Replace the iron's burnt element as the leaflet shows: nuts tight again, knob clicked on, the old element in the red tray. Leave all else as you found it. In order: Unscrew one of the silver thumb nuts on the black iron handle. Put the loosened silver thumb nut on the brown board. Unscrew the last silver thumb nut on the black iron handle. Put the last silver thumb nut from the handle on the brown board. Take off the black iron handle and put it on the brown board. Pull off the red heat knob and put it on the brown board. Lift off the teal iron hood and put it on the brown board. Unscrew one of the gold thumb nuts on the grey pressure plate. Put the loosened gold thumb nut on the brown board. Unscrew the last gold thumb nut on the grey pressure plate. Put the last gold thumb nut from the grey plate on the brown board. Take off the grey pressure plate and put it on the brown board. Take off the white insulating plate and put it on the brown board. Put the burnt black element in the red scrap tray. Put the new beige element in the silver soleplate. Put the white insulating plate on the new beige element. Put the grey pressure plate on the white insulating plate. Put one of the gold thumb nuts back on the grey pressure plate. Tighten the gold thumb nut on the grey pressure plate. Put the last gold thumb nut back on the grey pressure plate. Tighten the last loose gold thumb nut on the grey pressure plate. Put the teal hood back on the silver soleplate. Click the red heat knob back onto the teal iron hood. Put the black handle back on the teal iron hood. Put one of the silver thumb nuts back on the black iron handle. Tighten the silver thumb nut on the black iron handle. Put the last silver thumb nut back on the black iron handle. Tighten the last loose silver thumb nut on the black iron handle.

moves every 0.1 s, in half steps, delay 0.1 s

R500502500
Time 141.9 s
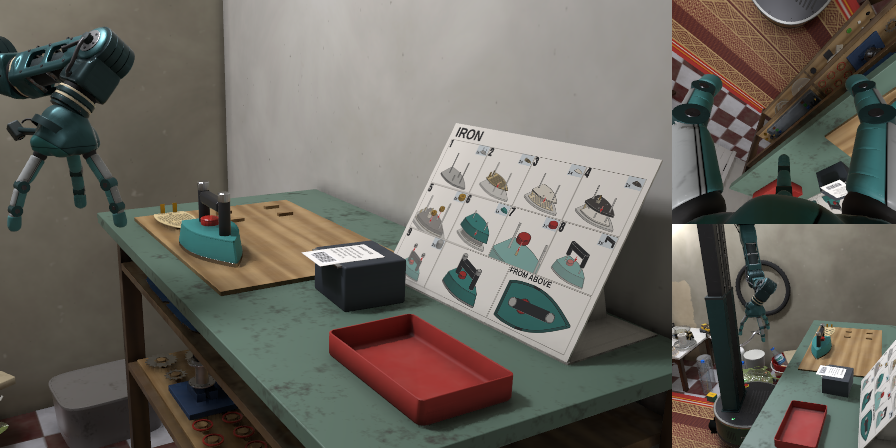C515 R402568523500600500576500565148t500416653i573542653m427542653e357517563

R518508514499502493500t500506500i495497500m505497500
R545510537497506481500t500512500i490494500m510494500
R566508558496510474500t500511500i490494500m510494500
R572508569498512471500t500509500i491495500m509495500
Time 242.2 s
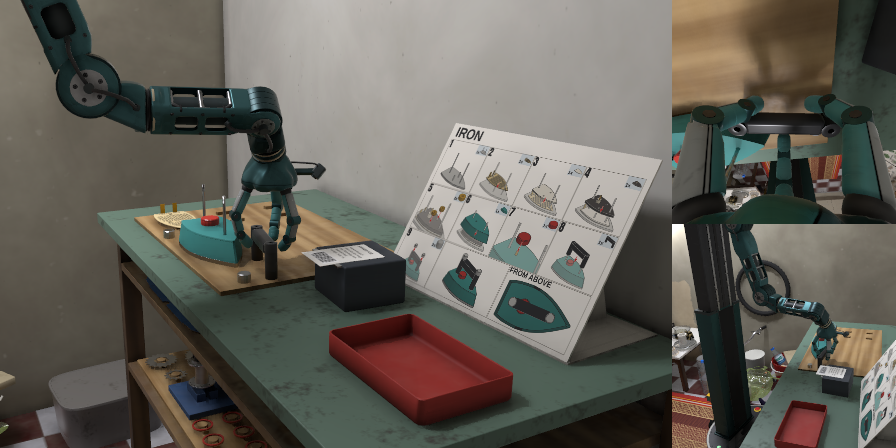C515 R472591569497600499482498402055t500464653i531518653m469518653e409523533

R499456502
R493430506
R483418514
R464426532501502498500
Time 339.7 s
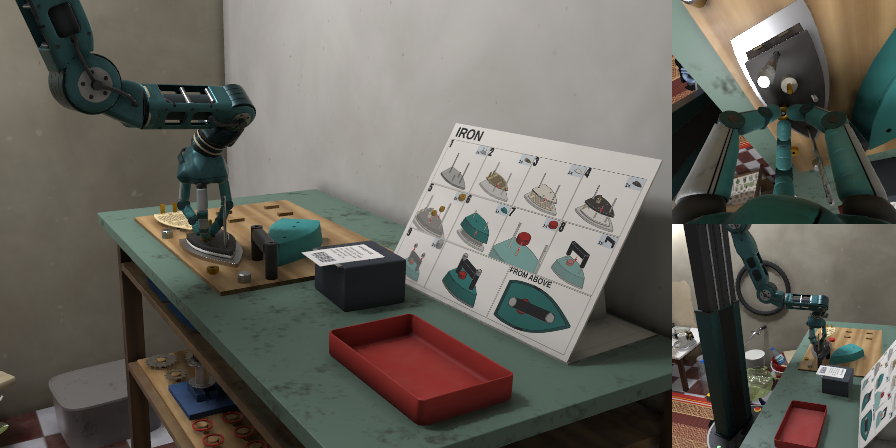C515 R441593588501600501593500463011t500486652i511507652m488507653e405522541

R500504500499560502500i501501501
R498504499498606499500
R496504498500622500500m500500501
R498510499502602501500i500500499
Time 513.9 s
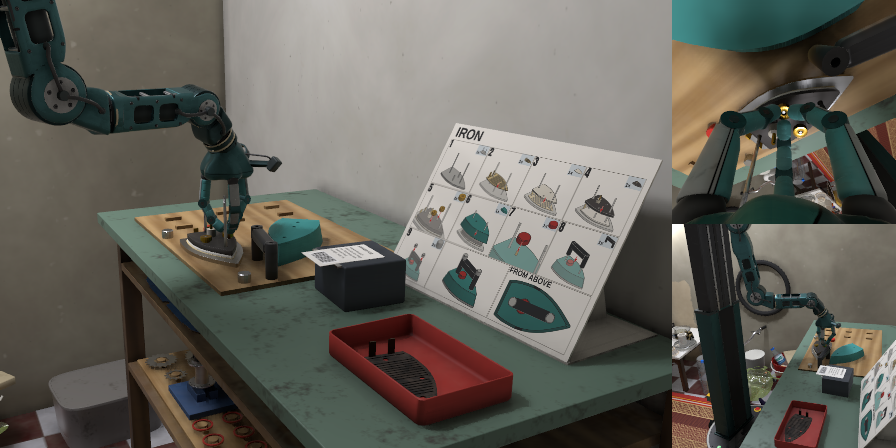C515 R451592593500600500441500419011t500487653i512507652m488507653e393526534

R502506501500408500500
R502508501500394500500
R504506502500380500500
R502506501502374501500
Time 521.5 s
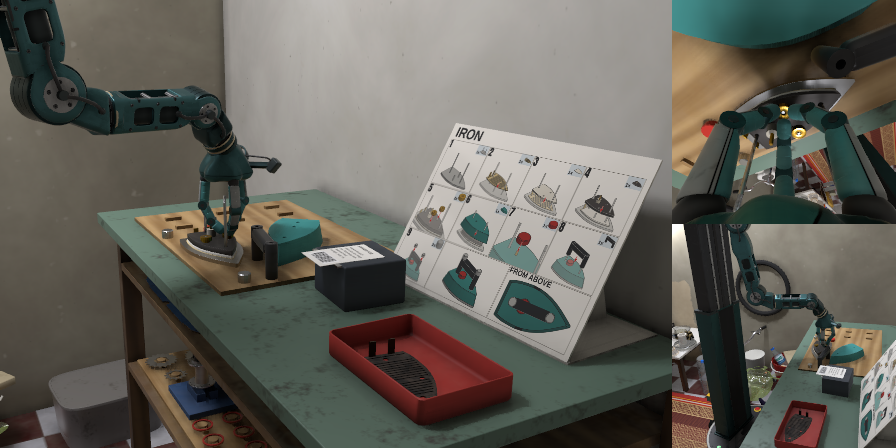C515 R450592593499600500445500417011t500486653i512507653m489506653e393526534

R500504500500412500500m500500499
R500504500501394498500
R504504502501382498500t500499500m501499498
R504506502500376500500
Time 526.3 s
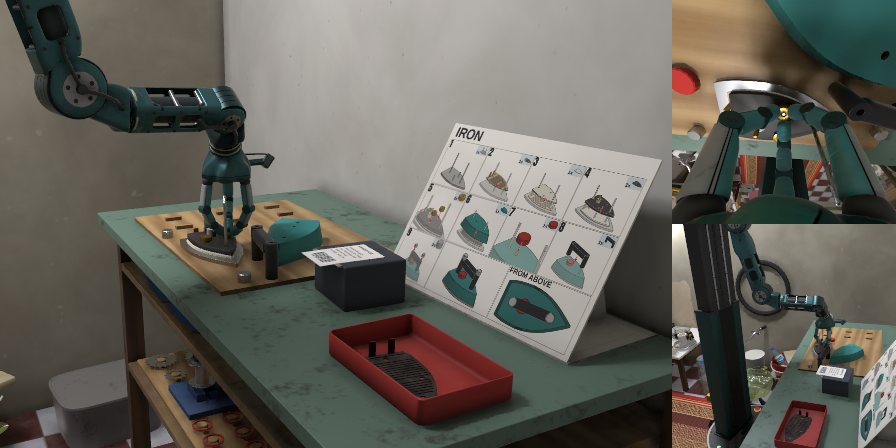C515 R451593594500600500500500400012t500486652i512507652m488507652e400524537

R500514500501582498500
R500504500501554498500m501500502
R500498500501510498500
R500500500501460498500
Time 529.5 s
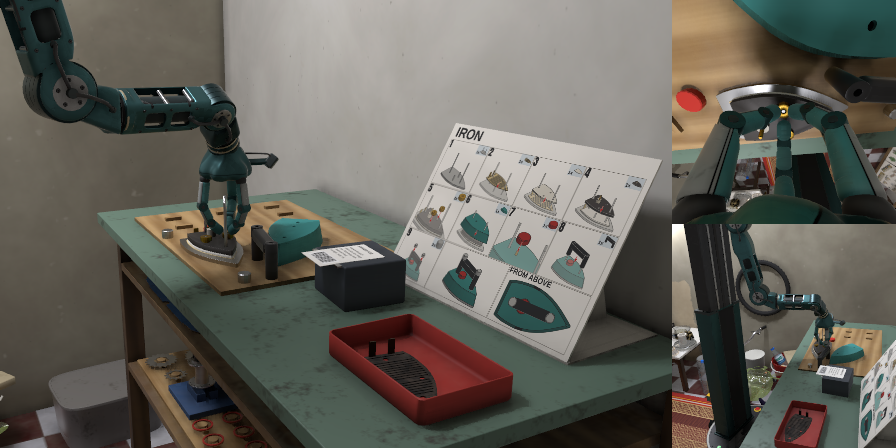C515 R450592593500600499497499400012t500486652i513507653m487507653e398525536

R503508503502386501500
R502520501500422500500
R500526500500474500500
R499522497500544500500i499500500
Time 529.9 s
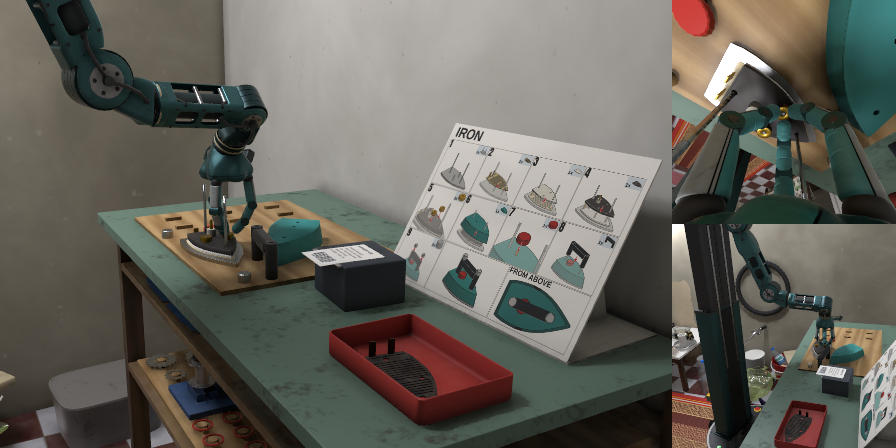C515 R451593594500600500567500426011t500486653i513507653m488507652e410521543

R499522497497598501500
R500522500497622501500m500500502
R498520499500624500500i499499499
R498520499501614498500
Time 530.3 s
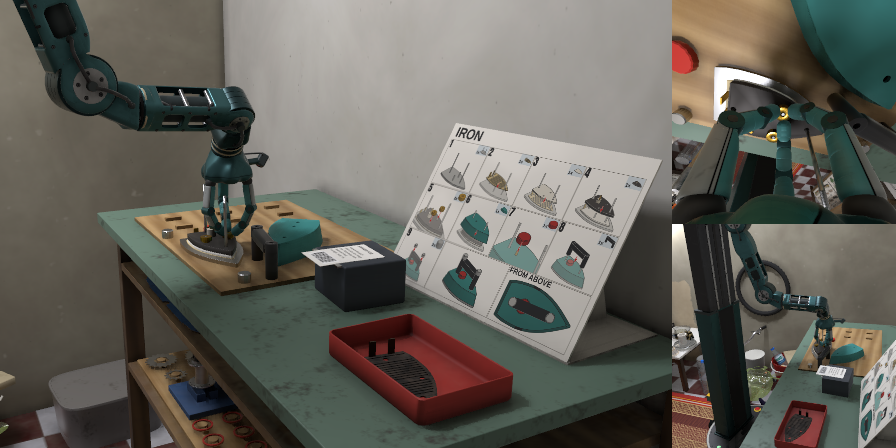C515 R451593593500600499521499402011t500486653i512507653m488507651e403523539

R500522500501602498500t500501500m499501503
R499514502501582498500
R501504503501554498500
R501500503501510498500
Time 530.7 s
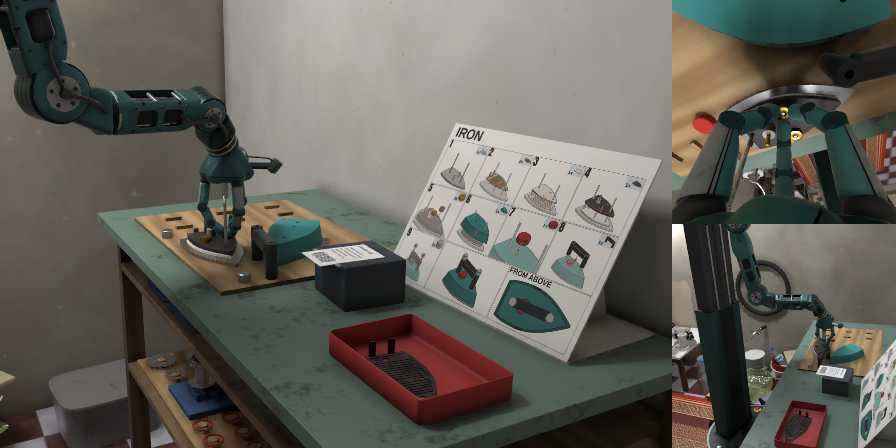C515 R450593593499600500452500412011t500486653i512507652m489506652e394525535

R502500501501460498500t500501499m497502502
R501502498501424498500m499501500
R501504498500402500500m500500499
R500506500500386500500t500499500
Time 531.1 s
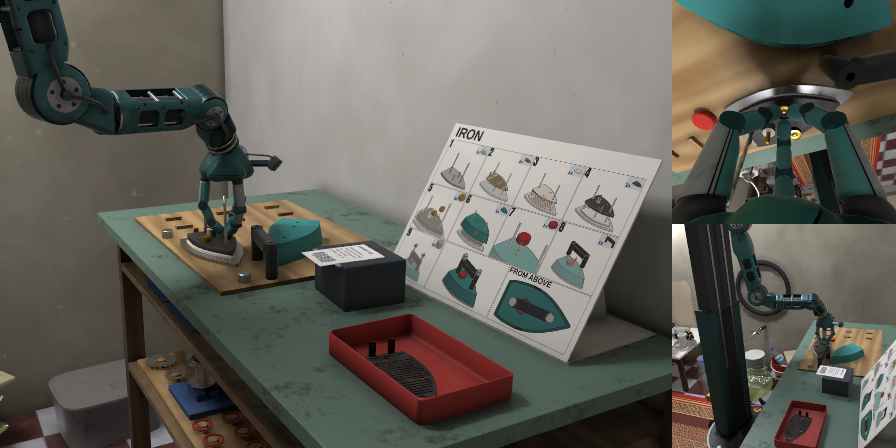C515 R450592593500600500469500405011t500487652i512507652m487507654e395525535

R504506502500378500500m501500499
R505506504500376500500
R503512503502402501500
R500524500502442501500
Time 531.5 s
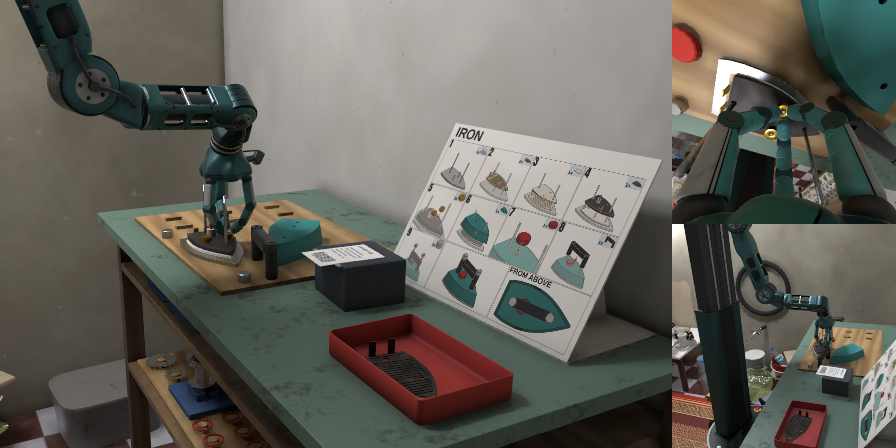C515 R451592593501600499550499413011t500486652i512507652m488507653e406522541

R499524497500510500500
R501522498498576499500
R501522498497614501500i501500501
R500522500499626502500
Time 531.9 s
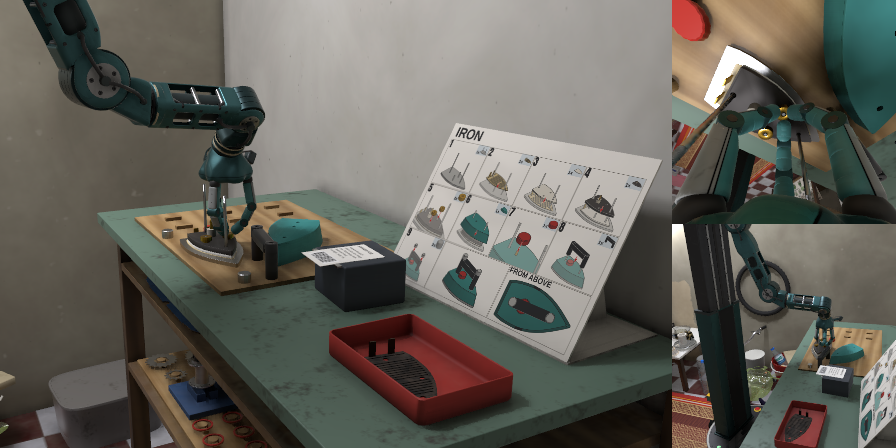C515 R451593594500600500542500409010t500486652i511507652m489507651e404523540

R500522500500620500500
R498522499501608498500t500501501
R498520499501594498500m499500502
R500510500501568498500
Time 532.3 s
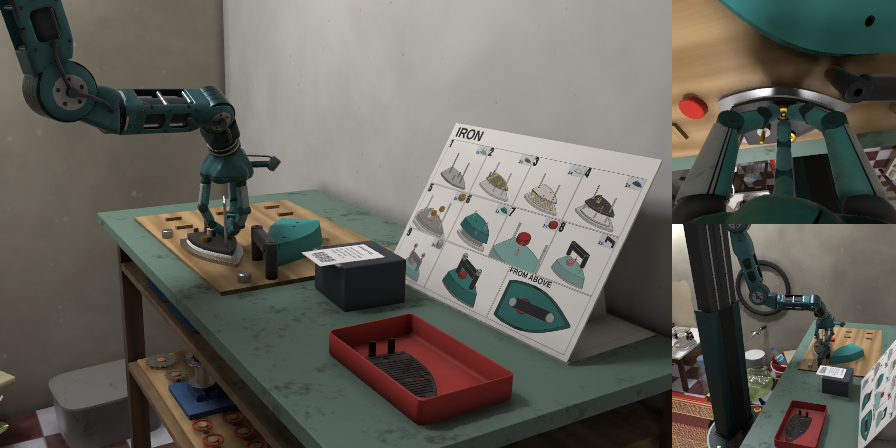C515 R451593594500600500472500404010t500486652i511507652m488507651e396525536

R500500500500534500500i501501502
R500500500500484500500
R500502500501440498500t500500499i500500499
R500504500501412498500i499500499m500500499
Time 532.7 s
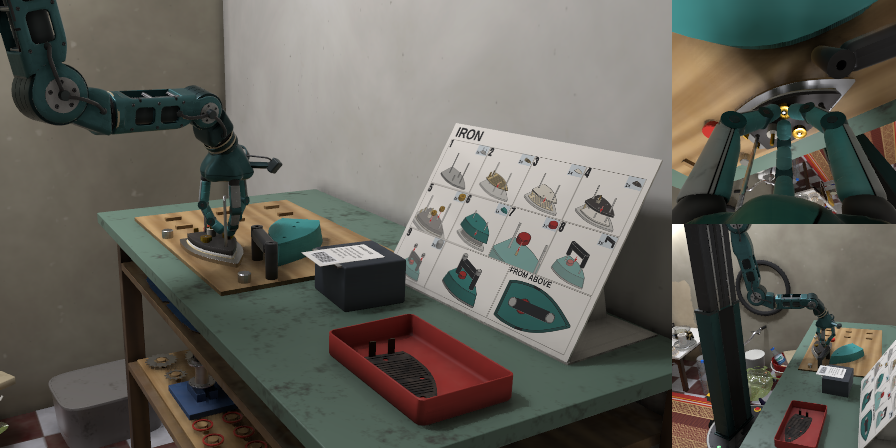C515 R450593594499600500449499414011t500487653i513507654m488507653e394526534

R501504498501394498500
R504504502500380500500
R504506502500374500500
R503508503502386501500
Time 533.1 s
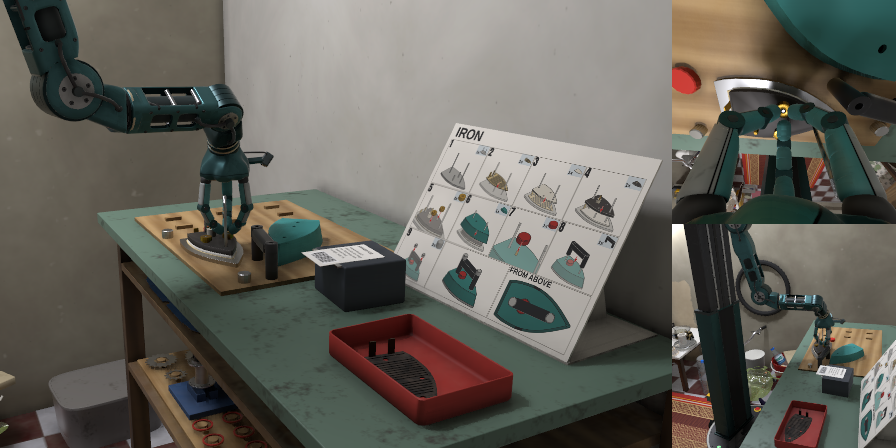C515 R450592593500600499519499402011t500486652i512507653m488507652e401524538

R502520501501422503500
R500526500499474502500
R501522498498544499500
R501522498498598499500
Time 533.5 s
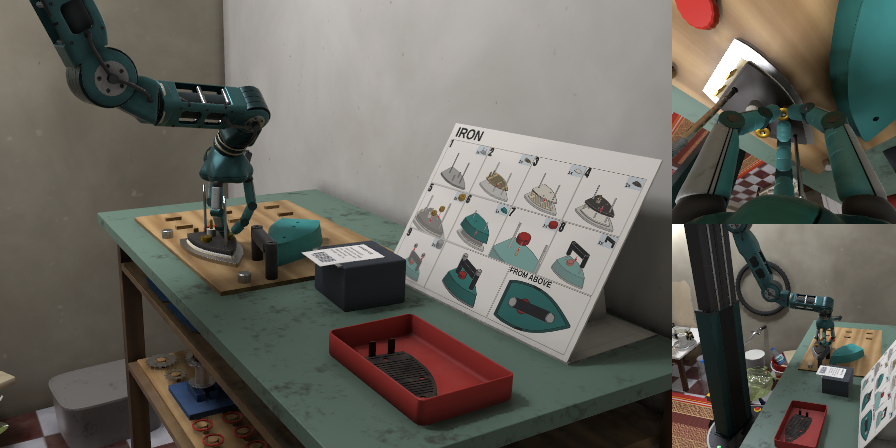C515 R451593594500600501568501427011t500486652i512507652m488507651e411520544

R499522497498622499500m500500502
R499522497500624500500
R499522497500614500500
R498522499500602500500
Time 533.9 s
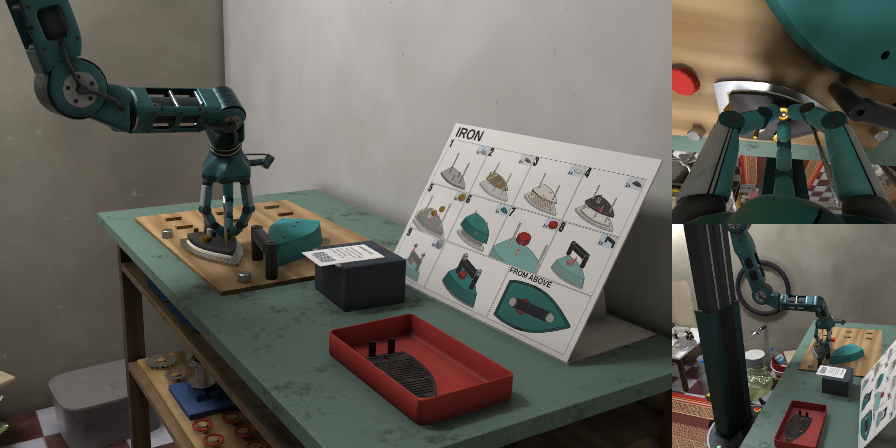C515 R451593594500600500499500400011t500486652i512507652m488507651e399524537

R500514500501582498500m499500502
R500504500501554498500m499500503
R500500500501510498500
R500500500501460498500
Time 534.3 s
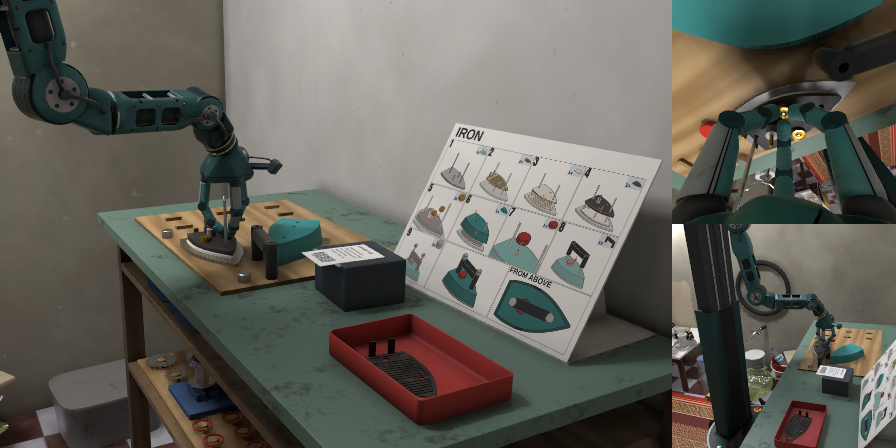C515 R451593593499600500445499416010t500486652i512507653m489506652e394526534

R500502500501424498500
R502504501501402498500m500500499
R502506501500386500500m500500498
R504504502500412500500
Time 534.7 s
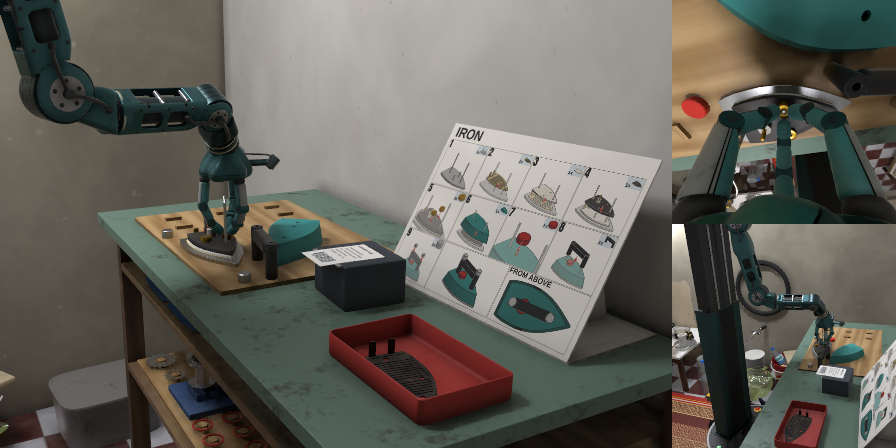C515 R450592593500600500487500401011t500486652i512507653m488507654e397525536

R503504503502458501500
R500506500
R501506498500500500500
hold
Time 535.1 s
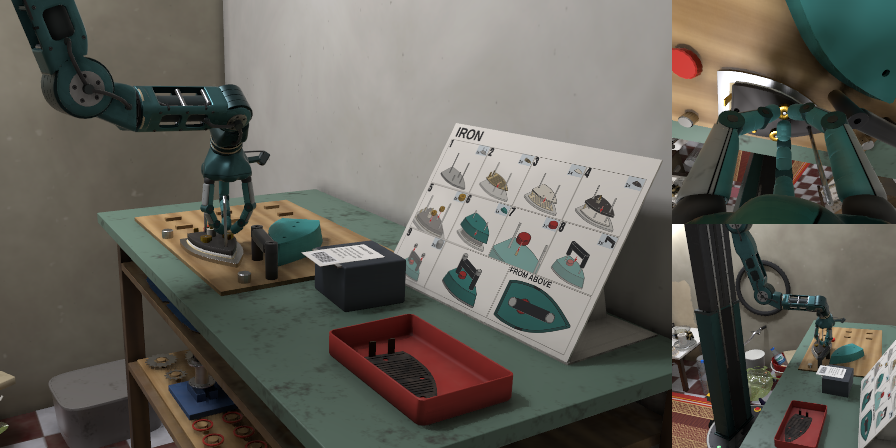C515 R451592594500600500526500404011t500486652i512507653m488507652e402524539

R500506500500498500500
R502506501500464500500
R502508501498418499500
R502514501500414500500
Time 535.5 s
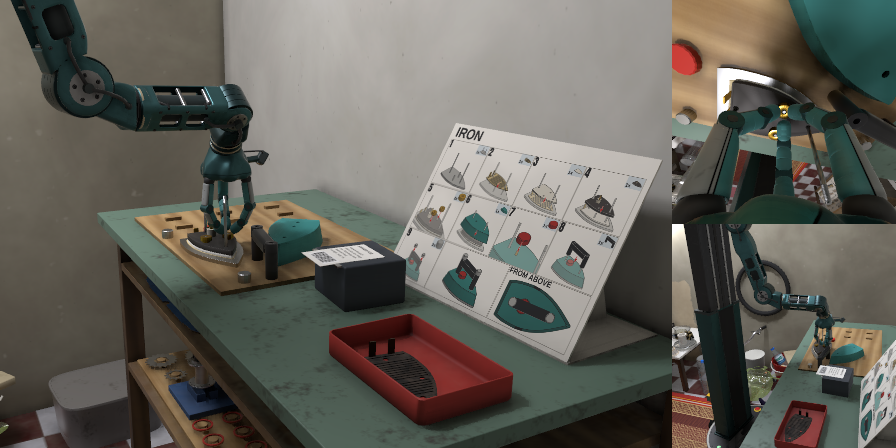C515 R450592593500600500535500406011t500486652i512507653m488507652e404523539

R499526502501444503500
R498526499499510502500
R498524499498576499500
R498522499498614499500
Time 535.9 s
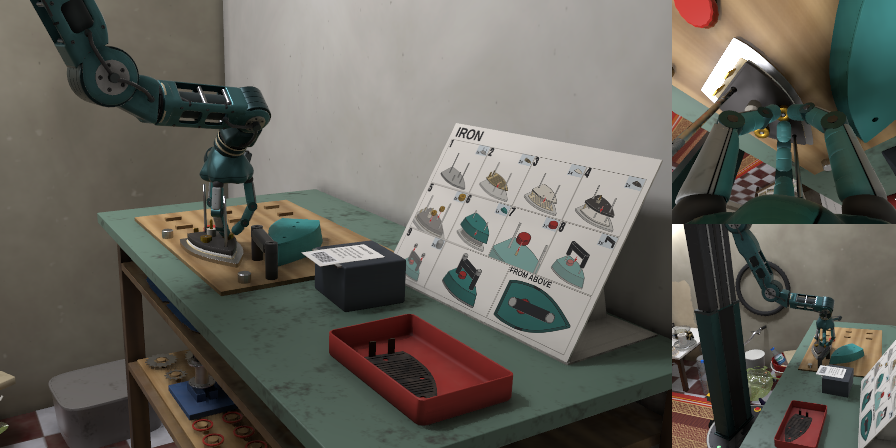C515 R451594594500600500565500424011t500486652i512507652m488507651e410520544

R498522499500626500500m500500502
R498522499500620500500t500500501
R498522499501606498500
R500520500501592498500m500500502
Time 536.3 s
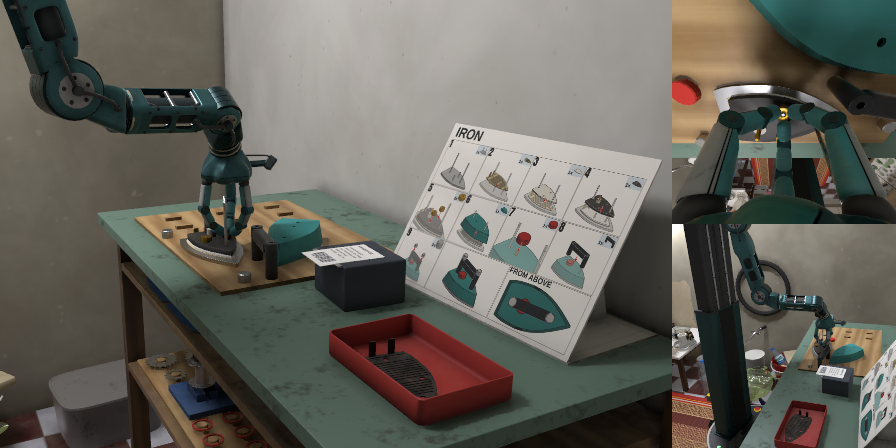C515 R451593593500600499489499401011t500486652i512507652m488507651e398525537

R500510500503568499500
R499500502501536498500m500500502
R499500502500484500500m500500502
R500502500500440500500m500500501
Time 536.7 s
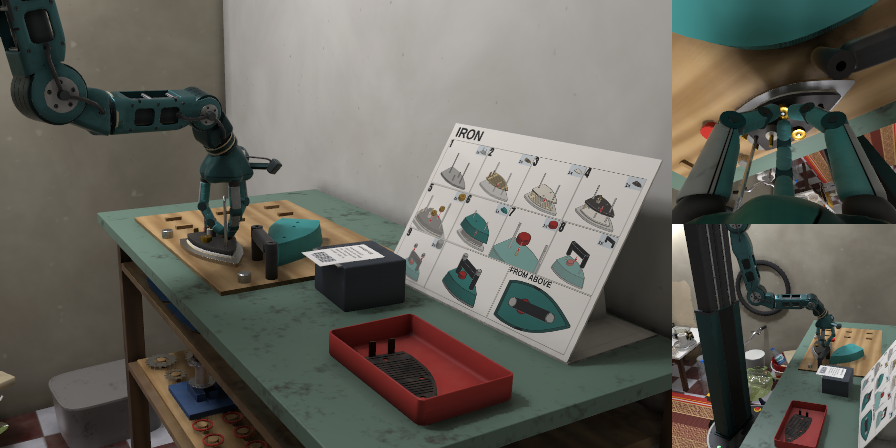C515 R451593593500600500445500416011t500486653i512507653m488507653e393526534

R501504498500412500500m500500499
R500504500501394498500
R504504502502382501500
R504506502502376501500
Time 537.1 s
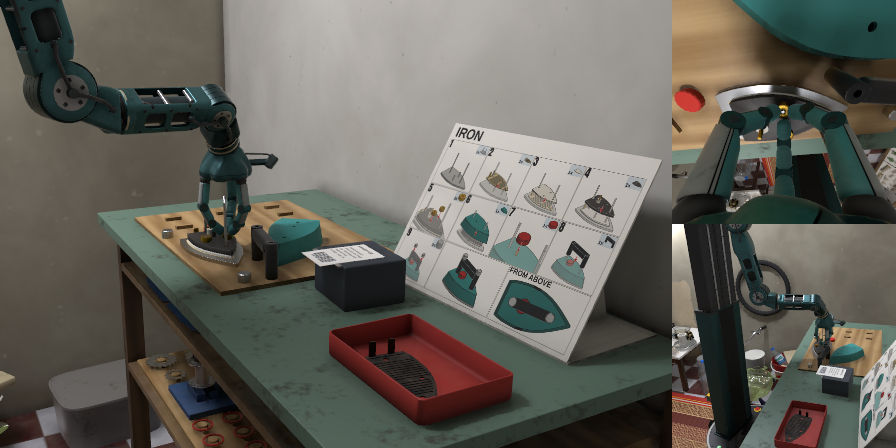C515 R450592593500600499498499400011t500486653i512507653m488507653e398525536

R503510503502386501500
R501520503501422503500
R500526500499474502500
R501524498498544499500
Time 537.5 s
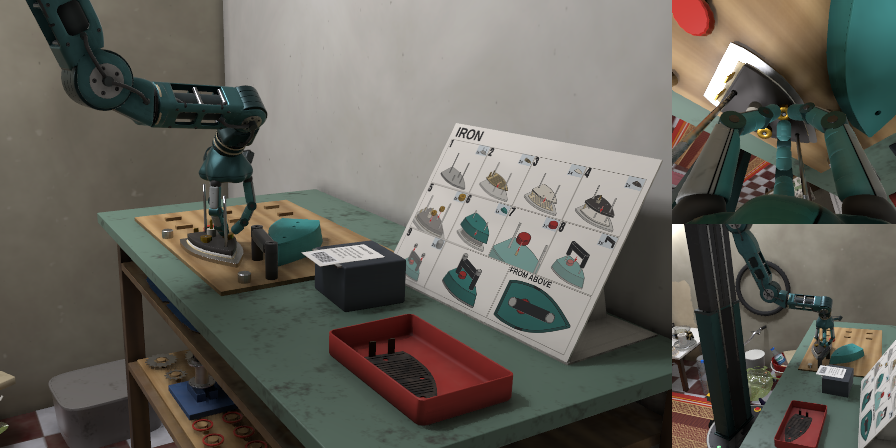C515 R451593594500600501567500426011t500486653i512507653m488507652e410520543

R501524498498598499500t500500499
R501524498498624499500
R499524497500624500500
R498524499500612500500
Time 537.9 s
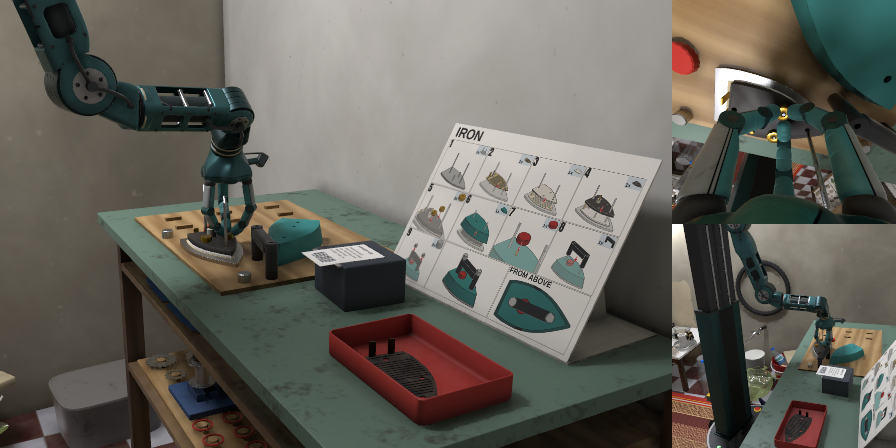C515 R451593594500600499520499402011t500486652i512507652m488507651e403523539

R498522499500602500500m500500502
R499516502501582498500
R501504503502556496500
R501498503501510498500t500501500m498501502
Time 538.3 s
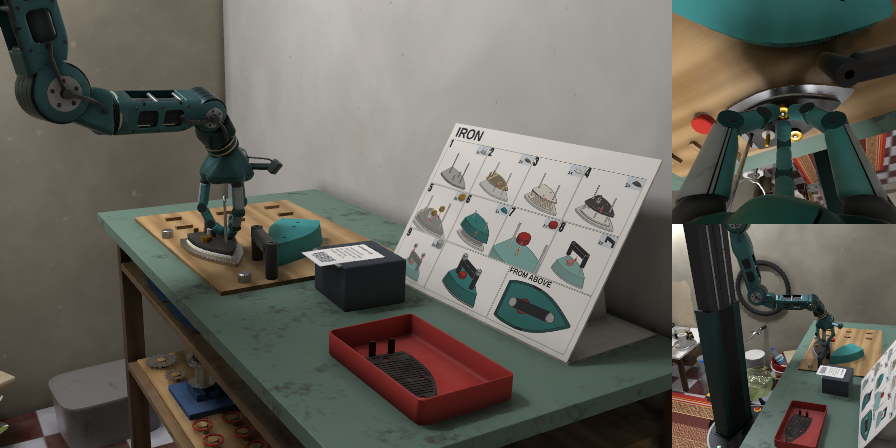C515 R450593593499600500452499412011t500485652i512507652m489506651e395525535

R501500503501460498500m498501502
R503502499501424498500m499500500
R501504498500402500500m500500499
R503504499500386500500
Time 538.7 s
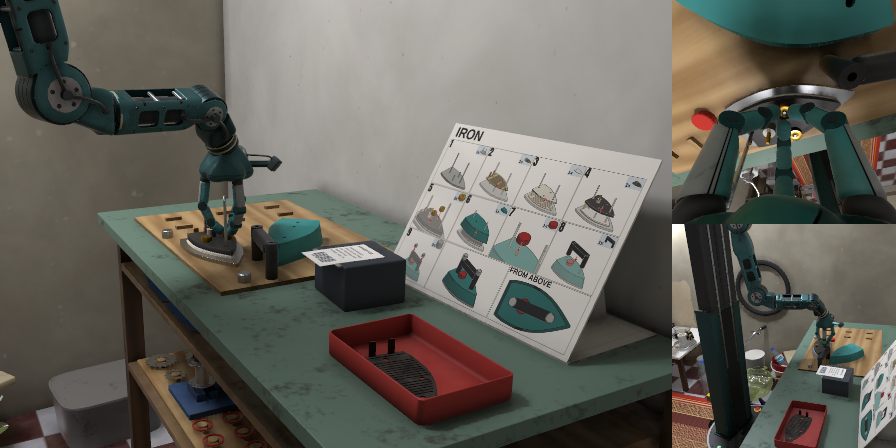C515 R450593594500600500469499405011t500486652i512507653m487507654e395525535

R504506502500376500500
R503506503502376501500
R501514503502404501500
R500526500501444503500
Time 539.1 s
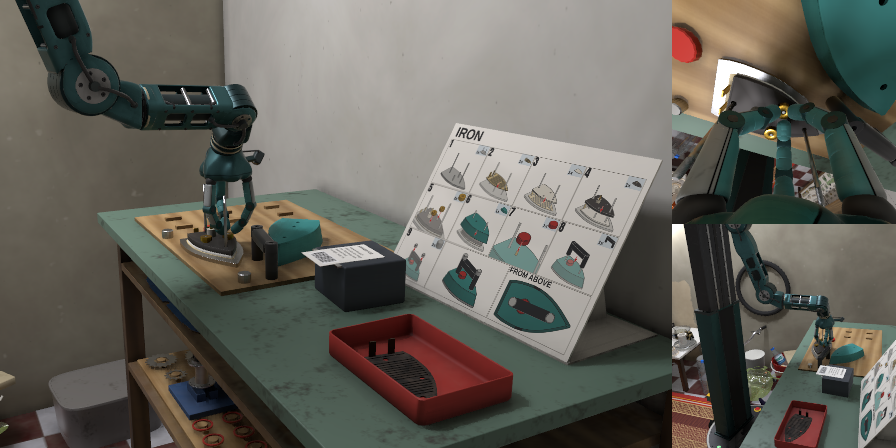C515 R451593594501600500550499414011t500486652i512507653m488507652e406522541

R499526497499508502500
R501524498498574499500m500500501
R501524498498614499500
R498522499497626501500m499500502
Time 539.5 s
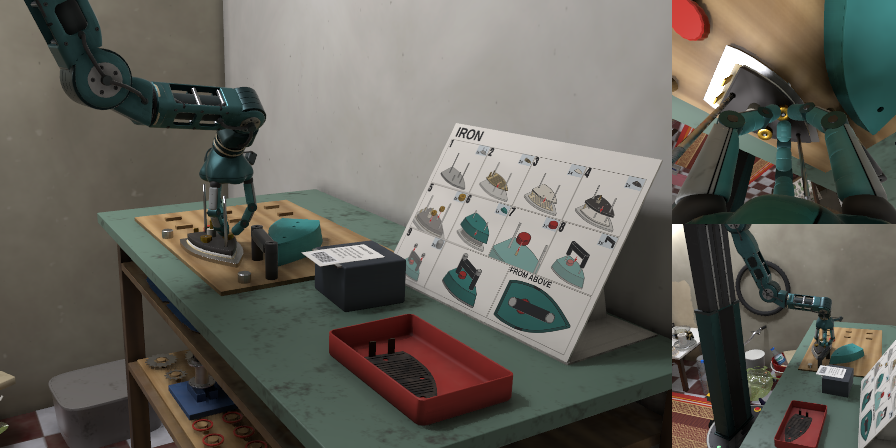C515 R451594593500600500551500414011t500486652i512507652m489507651e408521542

R499522502500620500500t500500501
R499522502501608498500m499501503
R500520500499594497500
R500512500498568499500t500497502
